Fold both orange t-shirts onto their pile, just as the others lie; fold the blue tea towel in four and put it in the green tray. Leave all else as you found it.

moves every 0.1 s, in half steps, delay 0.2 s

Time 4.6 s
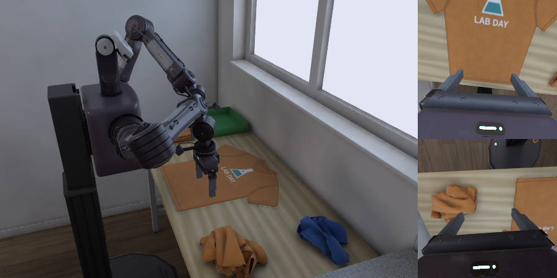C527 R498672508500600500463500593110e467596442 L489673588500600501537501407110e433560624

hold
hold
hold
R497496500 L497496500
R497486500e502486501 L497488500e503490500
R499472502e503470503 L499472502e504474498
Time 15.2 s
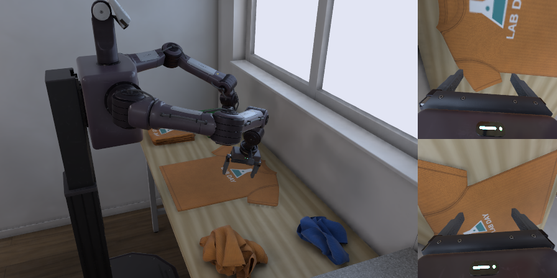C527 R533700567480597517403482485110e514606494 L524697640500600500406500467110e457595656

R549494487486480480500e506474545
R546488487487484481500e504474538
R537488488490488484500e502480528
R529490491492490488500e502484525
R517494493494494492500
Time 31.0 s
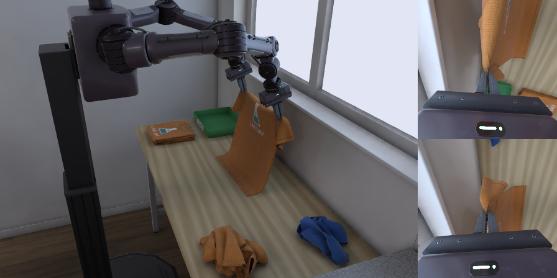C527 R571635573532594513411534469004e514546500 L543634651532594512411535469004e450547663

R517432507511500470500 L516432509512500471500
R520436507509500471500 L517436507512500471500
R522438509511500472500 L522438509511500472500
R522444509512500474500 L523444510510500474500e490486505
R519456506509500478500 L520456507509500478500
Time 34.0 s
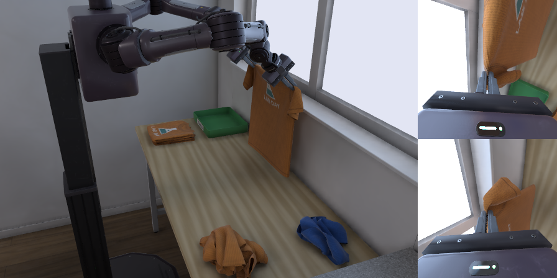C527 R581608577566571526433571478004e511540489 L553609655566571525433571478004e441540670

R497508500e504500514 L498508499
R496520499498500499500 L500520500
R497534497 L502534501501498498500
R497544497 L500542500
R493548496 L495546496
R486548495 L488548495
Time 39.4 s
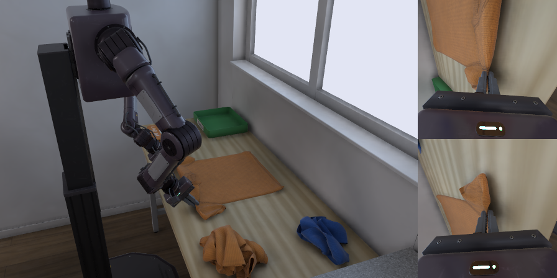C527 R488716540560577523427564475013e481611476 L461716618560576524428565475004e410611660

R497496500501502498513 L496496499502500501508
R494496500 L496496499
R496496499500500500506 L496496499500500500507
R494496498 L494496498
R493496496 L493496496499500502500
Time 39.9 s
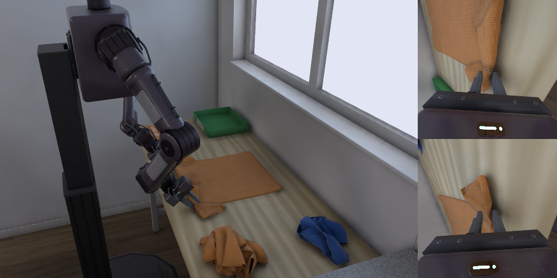C527 R488715540560576523427564476028e480612476 L460715618560577524427564475028e410611660

R480494493500500503500 L481492491e486498504
R468488488499500504500e490498484 L471488488499500504500e475500504
R465482485496500507500e485494471 L465484485498500509500e477494511
R465478485494500513500 L465478485495500512500
R471468488493500520500 L471468488491500519500
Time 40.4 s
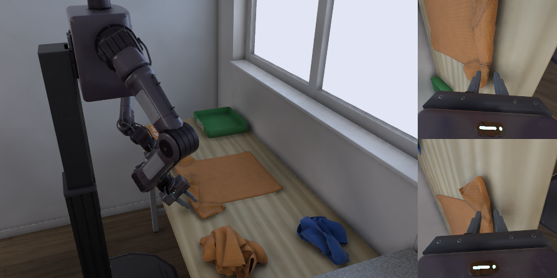C527 R482713538557579522425561474028e478611472 L455712616556580523425561475029e406610662

R478460491490500526500 L475460492490500526500
R483460495490500523500 L484460494490500523500
R487468497494500516500 L488466495493500517500
R493480496498500509500 L493480496
hold
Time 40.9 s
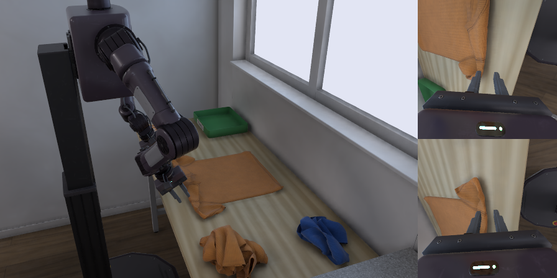C527 R476703536541590516415544471028e480602462 L449703614540590516415543470029e399601671

hold
R497500500
hold
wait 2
L499500502
hold
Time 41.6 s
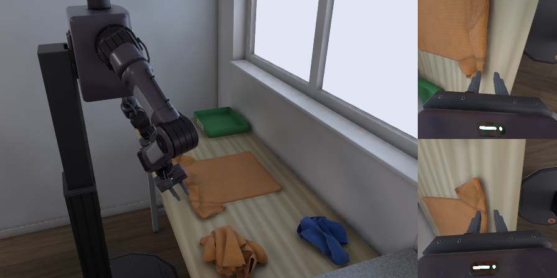C527 R476702535539591515414542470028e480601461 L449702613539591516414542470029e399600671

hold
hold
R507498504496494499500 L501498496496494502500
R519494509494486498503 L505496491495486503506
R533492513493478496500 L509496489492478503500
R541492517488474495505 L515496486488472505510
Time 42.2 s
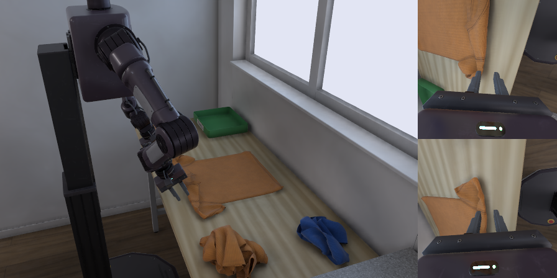C527 R477702536539591515416542467028e481600461 L449702613538591515415541467029e398601671

R544494520486472495500 L516496485486468507500
R543494524487470494507 L517496483488468505504
R543494524488470495500 L517498483488468505500
R543494527487470497500 L517498483488470505504
R544496528487470497500 L517498483488470505500
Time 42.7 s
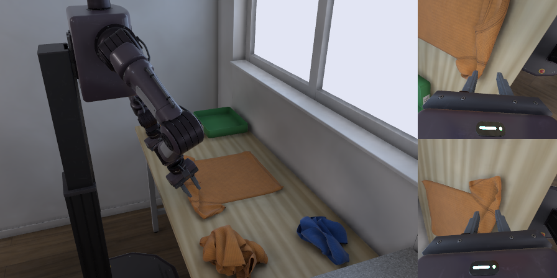C527 R487701541540590515428541444035e484598462 L454701610530594515425533443043e394605667

R545496531488470495505e523500525 L519498482488468505504
R544498528487470494500 L520500480486468507500e483538453
R543498530487470494500 L522500482486470507505e487538448
R543498533488472495500 L522498482488470505500e486538443
R543498535487472497500 L521500479488468505508
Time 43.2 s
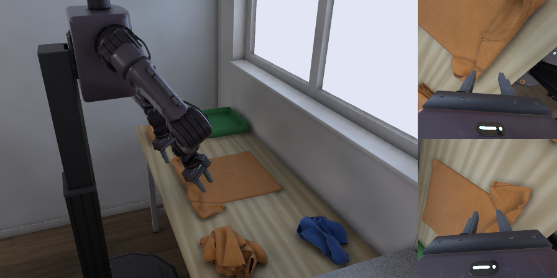C527 R501700550540591516452535420040e490598469 L460701605520597510446519418055e387616654

R545500540486470495500 L524500479490468505500
R547502547487468494500 L525502477495470506508
R549504556487468494500 L531504474495470506500
R547508565486470495500 L534508471495470506508
R546510572486470495500 L534510471495468506500
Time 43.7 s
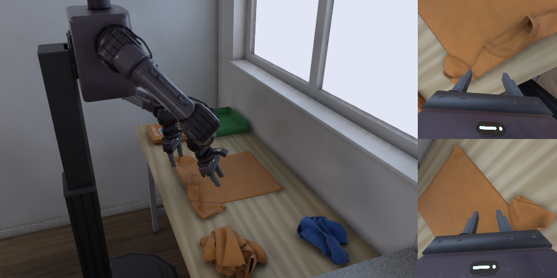C527 R514701561539591516479525406040e496600482 L467702599512599506472509404072e387625637

R546512575487470494500 L534512471495468506509
R542514574488470495500 L532512472495470506500
R537516570488468495500 L529514473495470506508
R531516562487468494500 L527514476495470506500
R526518552487470494500 L521516479496470505503
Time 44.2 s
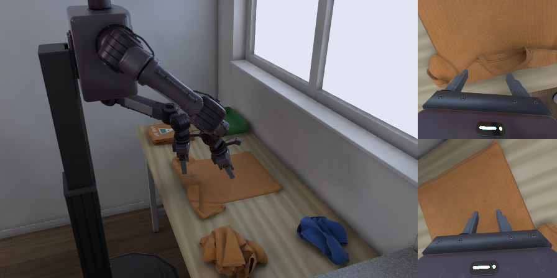C527 R526704579539591515505514401040e499602500 L476705592505600503498503400089e394630625

R522520541488476495500 L515518486497474503500
R516522530493480496500 L509518489497480503500
R513526522494486498500 L507522492499486502500
R511530515497490497500 L505526494500490500500
R505528510498494499500 L503522497500492500500
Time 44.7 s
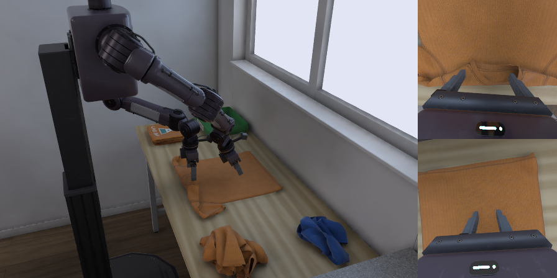C527 R534711593539591515532502405040e496602522 L482710587499600500525500403100e401631616

R502520504498496499500 L500516497
R500508503 L497508497
hold
hold
hold
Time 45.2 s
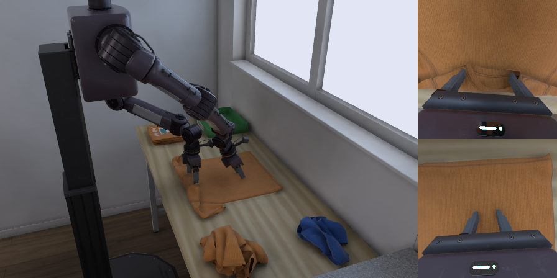C527 R536717596539591516537500407040e493604527 L482715586499600500530500404100e403631616

R498500499 L498502499
R500504500 L497508500
R500506500 L499514502
R500504500 L499512502
R500502500 L498506499
R500502500 L498504499
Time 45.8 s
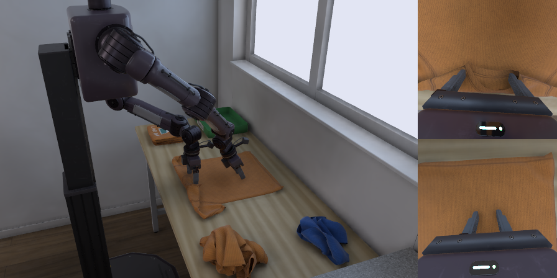C527 R536718596539591516537500407040e492605528 L482717586499600500529500404100e404631616

hold
L500502500
L500504500
L498504499
R498502499
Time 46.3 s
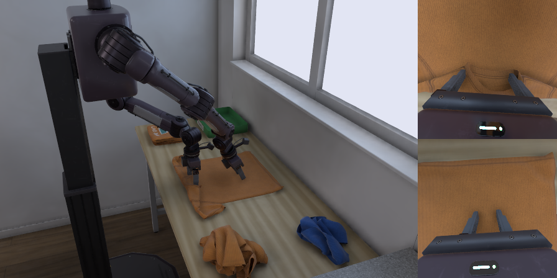C527 R537718596539591516536500407040e491605529 L482719586499600500529500404100e405631616

L493502499
L487502497
L478502491
L471504491
L468504491500498500500
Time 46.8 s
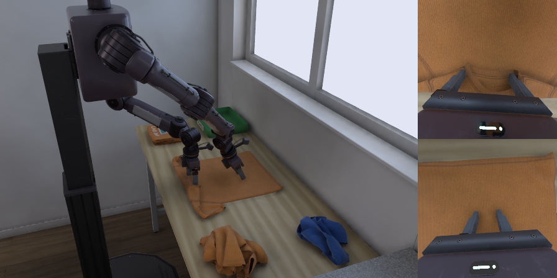C527 R537718596539591515536500407040e491605530 L481719586500600500530500404100e404631617

L467502492
L467502492
L467504492
L470504492
L468504491
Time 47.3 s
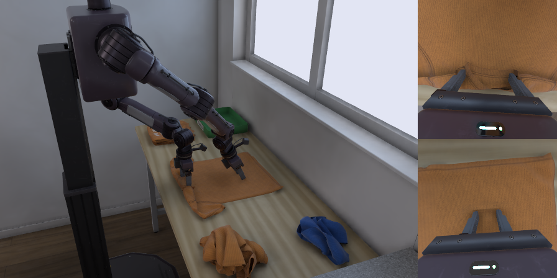C527 R537718596539591515536500407040e491605530 L474719583500600500530500405100e398631618

L465504491
L465504491
L465504491
L465506491
L467506492
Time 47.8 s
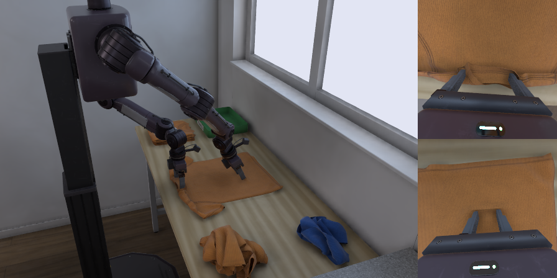C527 R537718596539591515536500407040e491605530 L467719581500600500531500405100e393630620

L465504491
L464504490
L465506491
L467504492
L468504491
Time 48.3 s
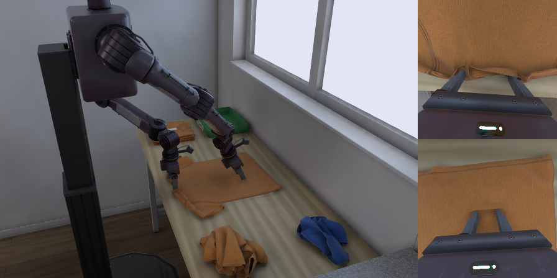C527 R536718596539591516536500407040e491605530 L460719579500600500530500405100e389630622

L473504492
L477502493
hold
hold
hold
